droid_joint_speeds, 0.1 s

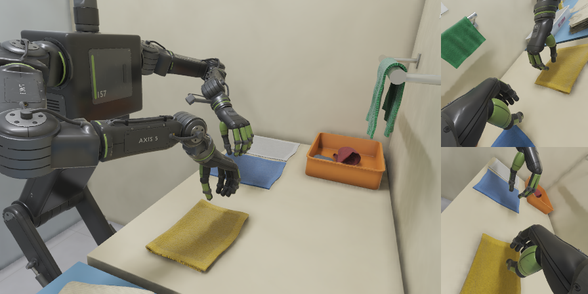R joints 72 39 -85 105 77 -49 -7, 451 -39 905, 3 1 -100, 32 95 2, 24, tips 15 27 124, 21 66 125, 4 66 125, -13 67 121, -28 69 109. L joints 67 66 -83 134 35 -48 53, 425 150 952, 20 -13 -97, -84 50 -24, 24, tips 15 -27 125, 21 -67 125, 4 -66 126, -12 -67 122, -28 -69 109. Torso joints 440. Base. Camera 739 -710 1293, -36 87 -34, 91 40 5

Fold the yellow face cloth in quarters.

[0.08, -0.32, -0.03, -0.37, 0.31, -0.22, -0.45, 0.75, 0.000, 0.000, 0.000, 0.000, 0.000, 0.000, 0.000, 0.000, 0.000, 0.000, 0.000, 0.000, 0.000, 0.000, 0.000, 0.18, 0.03, -0.08, -0.19, 0.45, 0.12, -0.49, 0.74, 0.000, 0.000, 0.000, 0.000, 0.000, 0.000, 0.000, 0.000, 0.000, 0.000, 0.000, 0.000, 0.000, 0.000, 0.000, 0.005, 0.000, 0.000, 0.00]
